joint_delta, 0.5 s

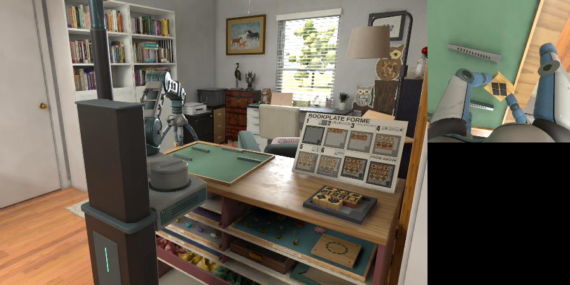R joints -78 51 40 74 0 67 -31, 515 378 82, 0 0 -100, 53 85 0, 46, tips 0 -31 157, 109 0 150, 0 33 157, -105 0 152. Torso joints 593. Base. Camera -655 -725 500, 78 57 -26, 59 -81 -1

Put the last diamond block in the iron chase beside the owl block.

R461686372677501452434485t500505498i496500502m500491497r500500500 B500500500
